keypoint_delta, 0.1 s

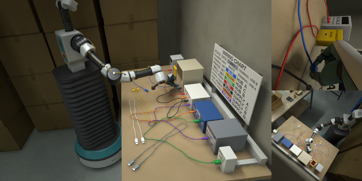R 228 771 1249, 70 71 8, -5 -6 100, 4, tips 15 35 125, 16 61 126, 7 45 62, -10 43 55, -22 42 51. Base. Camera 1658, -6 53 84, 99 10 0

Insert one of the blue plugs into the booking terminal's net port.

R503502502502498501503498493t502515495i502485495m500500500r499501500l500500500 B500500500
